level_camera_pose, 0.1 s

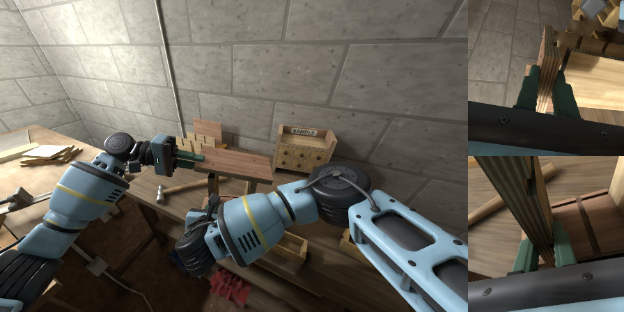R -72 447 345, 3 46 89, 100 6 -7, 18. L -97 265 353, 98 18 -6, -18 98 1, 18. Base. Head -4 35. Camera 1331, 0 57 82, 100 0 0
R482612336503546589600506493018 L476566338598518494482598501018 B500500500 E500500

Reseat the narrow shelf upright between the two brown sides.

R482612336503546589600506493000 L475567338599516495484599501000 E501500
